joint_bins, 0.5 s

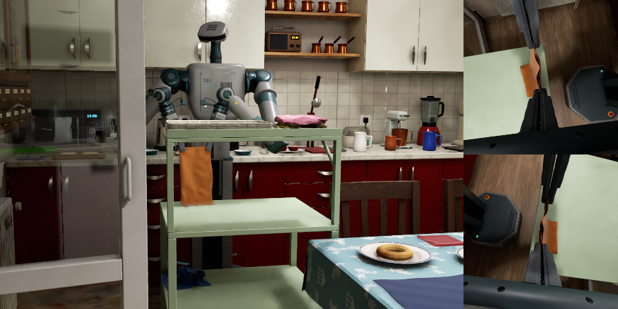R joints 28 38 -16 133 -105 115 -31, 448 -221 1045, 5 35 -93, 100 1 6, 2. L joints 47 3 -54 120 54 -115 -3, 447 -103 1046, 5 -31 -95, -100 0 -5, 2. Torso joints 839. Base. Camera 2793 -468 1301, -97 20 -12, 20 98 1

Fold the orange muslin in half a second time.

164 151 96 118 194 117 171 0 152 131 126 119 197 139 170 0 128 128 128 128
